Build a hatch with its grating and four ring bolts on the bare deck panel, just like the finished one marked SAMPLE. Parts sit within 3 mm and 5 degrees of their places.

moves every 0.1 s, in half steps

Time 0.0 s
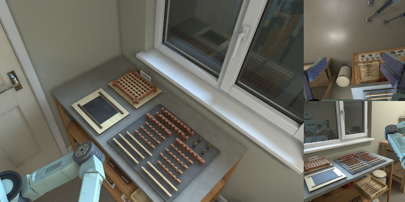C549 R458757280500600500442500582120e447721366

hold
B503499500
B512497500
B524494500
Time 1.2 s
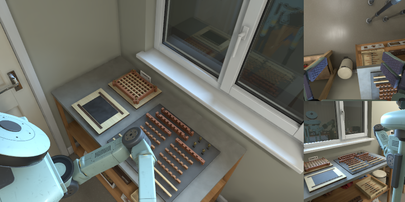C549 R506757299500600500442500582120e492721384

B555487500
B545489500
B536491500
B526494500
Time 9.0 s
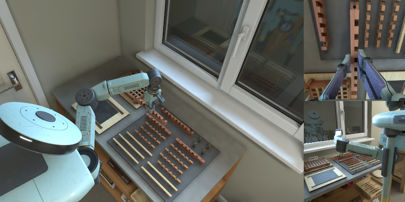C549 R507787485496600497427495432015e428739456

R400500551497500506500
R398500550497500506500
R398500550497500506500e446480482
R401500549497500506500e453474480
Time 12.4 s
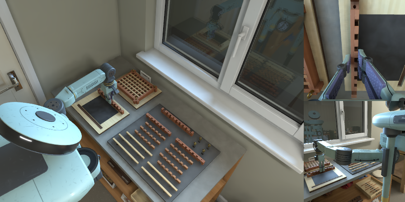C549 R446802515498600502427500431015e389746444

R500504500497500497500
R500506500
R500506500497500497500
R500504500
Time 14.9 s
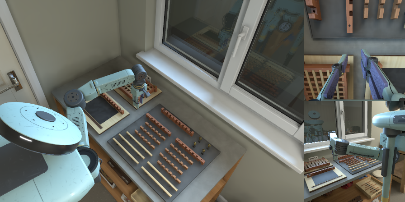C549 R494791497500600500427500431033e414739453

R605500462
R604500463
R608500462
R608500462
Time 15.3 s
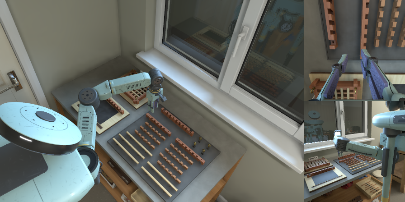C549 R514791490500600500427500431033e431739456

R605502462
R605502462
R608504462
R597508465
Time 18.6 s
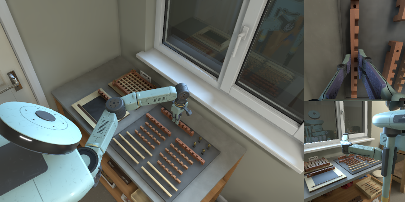C549 R550804477500600500427500431015e463755455

R501476499e507494498
R497446500
R489420500500496500500
R476412502500486500500e486462498
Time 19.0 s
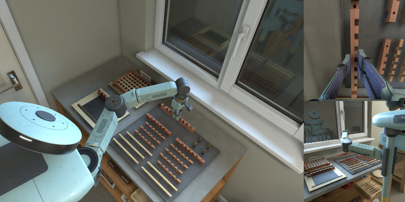C549 R549791477500600500429501430015e463750455

R459428503500474500500e469478504
R448448503499466499500
R444468504499464499500
R446484504500464500500
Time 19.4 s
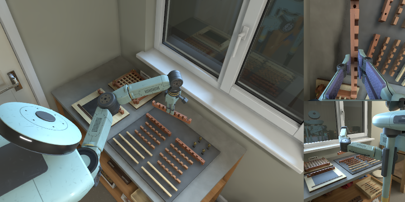C549 R538782478502600501448501415015e454747456

R446490504500462500500
R445492503499462499500
R442496503500462497500
R445498503500462497500
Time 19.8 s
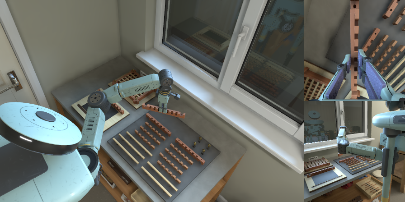C549 R528780478503600502470502405015e442747458

R446500504499464499500
R446500504499464499500
R444500504499462499500
R443498502499462499500
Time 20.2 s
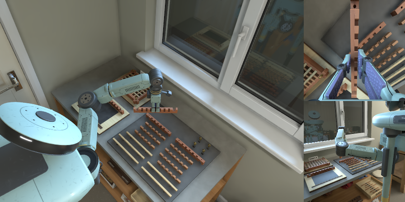C549 R516780479504600502497502400015e430747458

R445500503499464499500
R446500504499464499500
R446500504499464499500
R445500503499462499500
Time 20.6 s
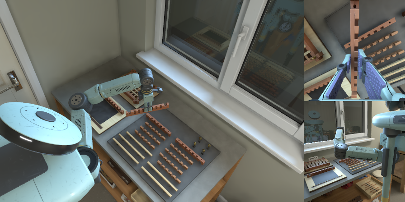C549 R504780480505600503524502403015e419748456

R445500503499464499500
R444498504499464499500e452510487
R444498504498462496500
R444500504498462496500
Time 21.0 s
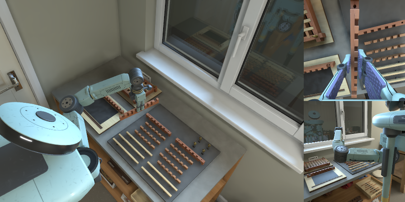C549 R491780481507600504553500415015e407750453

R445500503499464499500
R445500503499464499500
R446500504497464497500
R445500506497462497500
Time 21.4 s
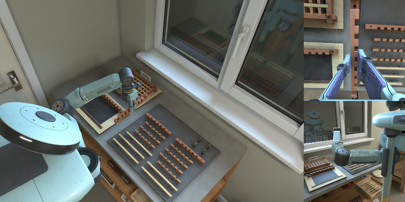C549 R480780482508600504573497432015e397751449

R445500503497462497500
R443498502497462497500
R445498503497464497500
R445500506497464497500
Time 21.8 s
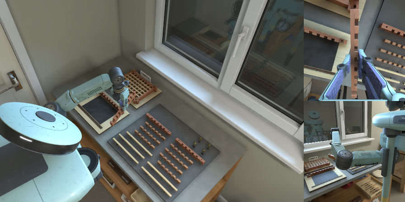C549 R468780482509599505589494455015e387751443

R445500506497464497500
R444500504497462497500
R443500502497462497500
R445500503497464497500
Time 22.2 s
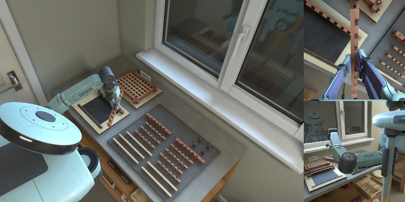C549 R457780483510599505597492478015e379752437

R445500503497464497500
R445500503497464497500
R445500503497464497500
R444498504497462497500
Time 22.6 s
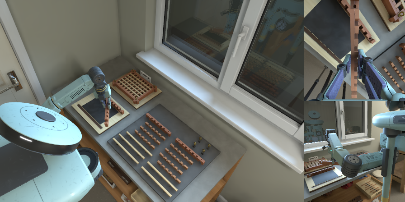C549 R444780484511599506599489508015e372753430

R444500504497462497500
R445502503497464497500
R446504504496464496500e475516471
R446506504496464496500e475512468
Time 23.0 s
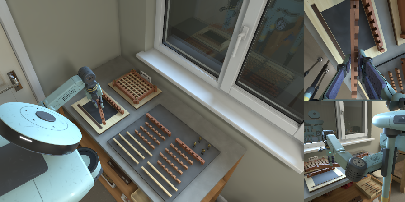C549 R433781485512599507593486535015e366755423

R446508504496462496500e475510468
R445512503497462497500
R445518503497464497500
R448538503497468497500e481546474
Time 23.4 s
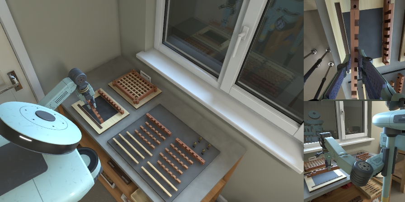C549 R422784485513599507582485556015e361757417

R449558504498470496500e494592486
R465566502497480497500e503610491
R484558502e513588501
R497542500e511556503
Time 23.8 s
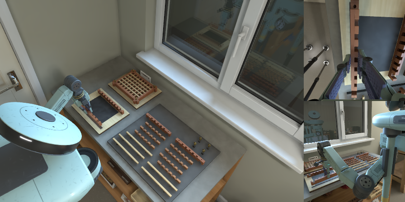C549 R415796486514599508572484568015e361776414

R503522500501500501500
R500508500
hold
R500500500
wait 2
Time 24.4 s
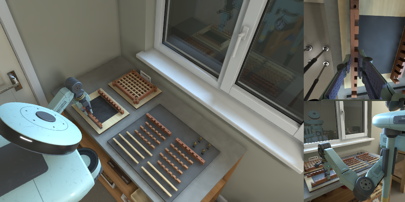C549 R415799486514599508572484568015e361780414

R500502500
R501506499
R501510499499500499500
R500510500
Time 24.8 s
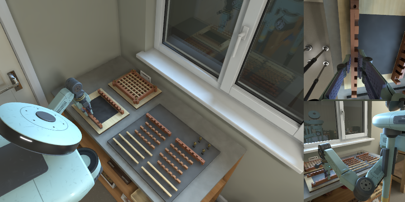C549 R415800486514599508572484568015e361780414

R500508500
R499504499
R499502499499498501500
R499502499497500503500e499482504
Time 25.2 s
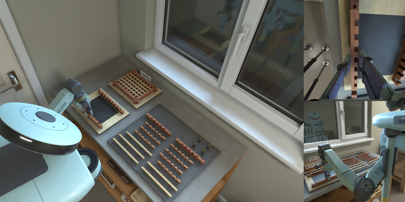C549 R415801486513599507572485568015e361781414

R500502500493500507500e499468510
R501500501490500510500e502462516
R504502504489500512500e506458522
R504504504489500512500e508454524
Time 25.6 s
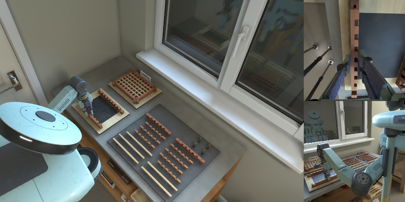C549 R415802486506600500573495569015e362774417

R502502504492500509500
R500502503496500504500e502470507
R499504504500500503500e499472501
R499504501502500504500e496476496
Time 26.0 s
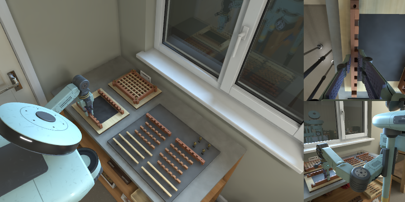C549 R415803487502600498573500569015e362767419

R501504499503500503500e496482493
R501504499e496480493
R501504499501500501500e497484494
Re499492499
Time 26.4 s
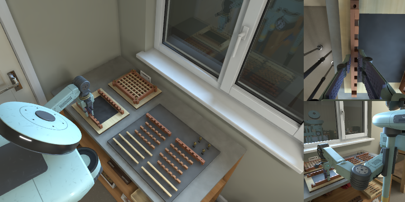C549 R416803487500600499573500569015e361763418

hold
hold
hold
R500504500501500501511
hold
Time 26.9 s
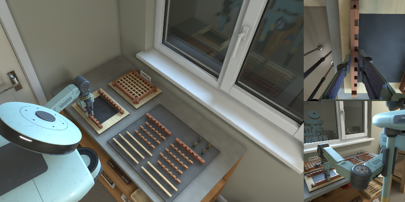C549 R415804487500600500573500569017e361762418

hold
hold
hold
hold
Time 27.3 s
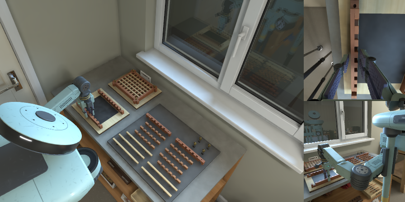C549 R416804487500600500573500569027e361763417

R500492500e499488501
R500476500e499462499
R511460497e503436500
R534444493e511416505
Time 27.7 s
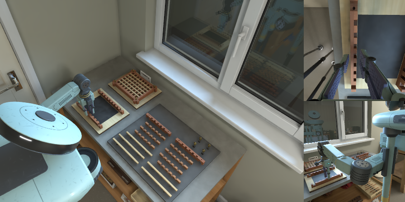C549 R417798486500600500573500569027e361755417

R562448493500500500506e523436522
R587460489e534458537
R603480484
R606494484
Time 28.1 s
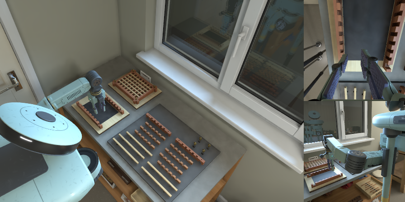C549 R433791484499600500573500569033e368745424

R607498486
R608500484
R608500484
R607500486
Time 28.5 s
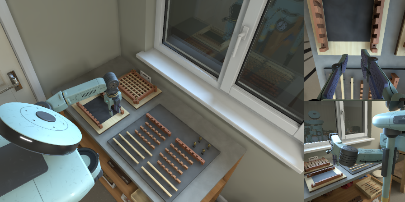C549 R459791480499600500573501569033e379742435

R610500486
R608500484
R611500484
R607500486
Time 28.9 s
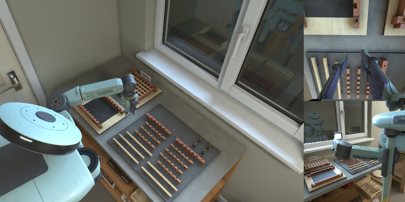C549 R482791477499600500573501569033e395739446

R608500484e586498540
R608500484e587502536
R608504484
R608506484
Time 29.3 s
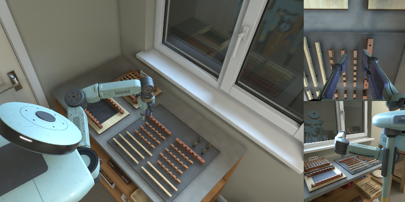C549 R505791474499600500573501569033e415739454

R599510486
R586516488
R562522493
R532522495
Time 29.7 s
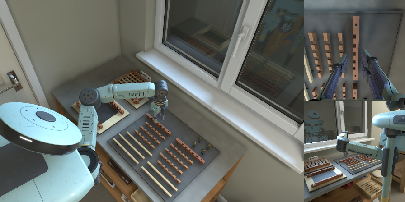C549 R521795472499600500573501569033e432740456

R510516498
hold
hold
hold
R499510501
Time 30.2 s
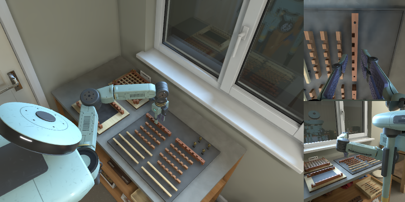C549 R522796471500600500573500569033e433740457

R499522501
R499534501
R500540500
R500532500
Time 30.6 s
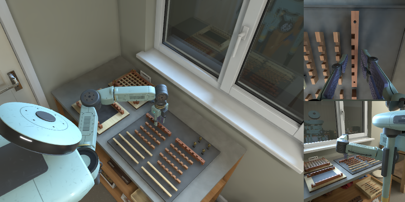C549 R521803472500600500573500569033e432743457

R500520500
hold
R500502500
R500500500500500500468
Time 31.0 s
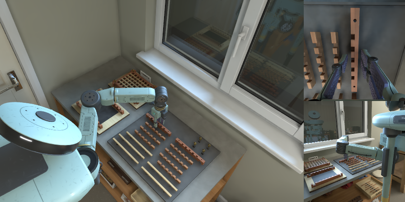C549 R521805472500600500573500569033e432745458

hold
hold
hold
hold
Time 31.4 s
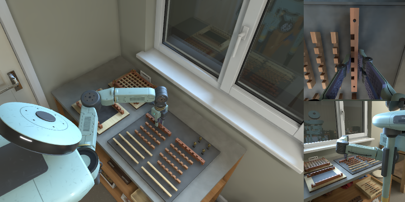C549 R521805472500600500573500569016e432745458

hold
R500496500
R500484500
R499468501501502499500
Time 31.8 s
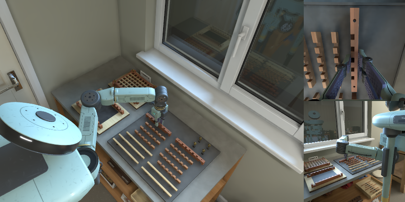C549 R521805471500600500573500569015e432744457

R490446502500504500500
R479432502500508500500
R465440505500520500500
R451462506500530500500
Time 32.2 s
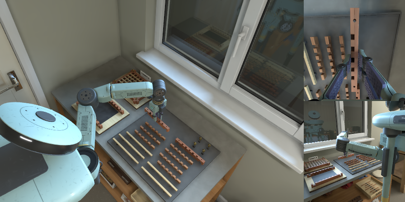C549 R517792472500600501578499563015e428738456

R442478509499536501500
R444486507499538501500e453510494
R444494507499538501500
R444496507500536500500
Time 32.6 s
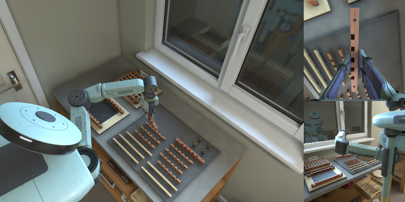C549 R507789473500600500590500543015e418740454

R442498509500538500500
R442498509500538500500
R442500509499538501500
R441500507499538501500
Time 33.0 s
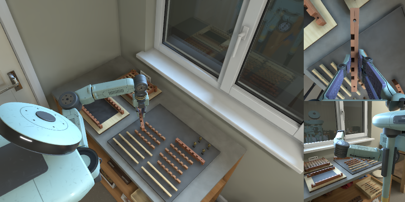C549 R493788475500600500599500513015e407742452

R444500507500536500500
R444500507500536500500e454498479
R444500507500536500500e454482473
R442500506500538500500e454490473
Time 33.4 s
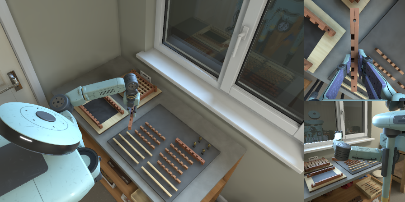C549 R481788477500600500599500486015e397741447

R444500507500538500500
R441500510500538503500
R442502509500536503500
R444502507500536500500e461496471
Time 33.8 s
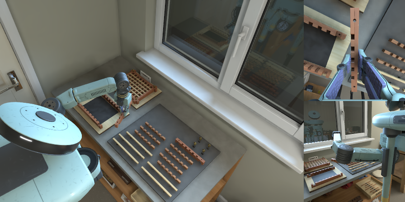C549 R470788479500600500593500462015e388743442

R444504507500536500500e461482466
R441504507500538500500
R441508507500538500500
R441514507499536501500
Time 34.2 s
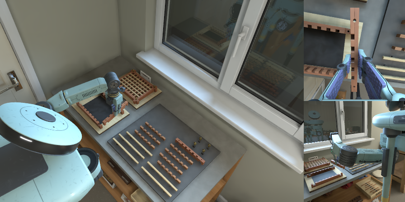C549 R458789480500600500579500439015e379743435

R455520507499524501500
R469526504500512500500
R482522502
R494512500
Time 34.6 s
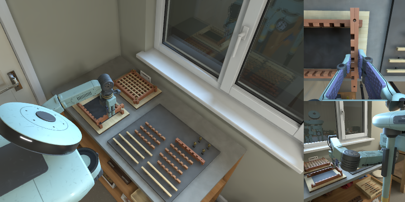C549 R449794481500600500569500427015e374747432

hold
hold
hold
R500500500500502500500
R500502500
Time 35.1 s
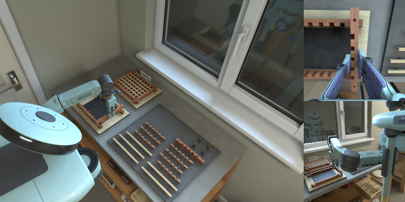C549 R449795481500600500569500427015e374747432

R499506501
R499510501
R500510500
R500510500
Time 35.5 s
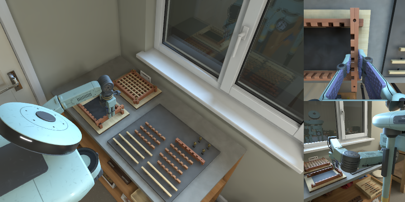C549 R449797481500600500568500427015e374748432

R500510500
R500512500
R500510500
R500508500
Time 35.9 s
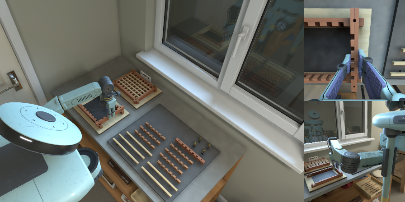C549 R449799481500600500568500427015e374749432

R500508500
R500508500
R500508500
R500510500
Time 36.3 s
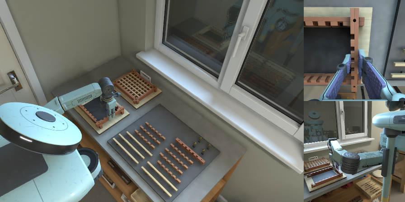C549 R449800481500600500568500427015e374750432

R500512500
R500510500
R500508500
R500508500
